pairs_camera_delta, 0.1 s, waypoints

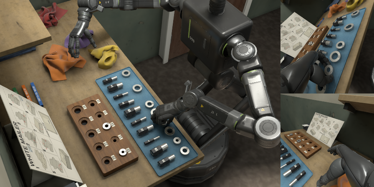R -255 -202 1551, 23 87 43, -63 47 -62, 96, tips 15 -12 123, 21 106 124, 4 106 125, -13 107 122, -28 104 102. L 101 123 1482, -5 65 76, 99 10 -2, 32, tips 15 -22 124, 24 -69 125, 6 -69 125, -10 -40 66, -21 -39 59. Base. Camera 1227, 3 -65 -76

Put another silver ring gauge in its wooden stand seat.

R: position x=+0 y=+0 z=+0 rotation rx=+0.0 ry=+0.2 rz=+0.7 | L: position x=-12 y=-22 z=-26 rotation rx=+0.1 ry=-0.3 rz=-0.4 grip=-16 thumb thumb_x=+3 thumb_y=-31 thumb_z=-10 index index_x=-2 index_y=+15 index_z=-5 middle middle_x=+0 middle_y=+15 middle_z=-5 ring ring_x=+0 ring_y=+0 ring_z=-4 little little_x=+2 little_y=+0 little_z=-5 | base forward=+0 left=+0 turn_left=+0.0
